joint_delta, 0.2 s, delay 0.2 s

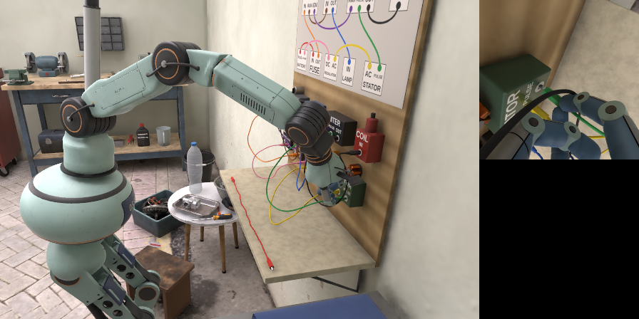R joints 33 51 57 -141 -58 -52, 649 -283 137, 44 28 -85, -90 5 -44, 15, tips 0 28 102, 7 5 144, -7 6 144. Torso joints 280. Base. Camera 329 -1035 547, 9 92 -37, 100 -9 1

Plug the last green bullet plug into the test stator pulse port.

R493519460493491519488t500500499i487492491m513491490
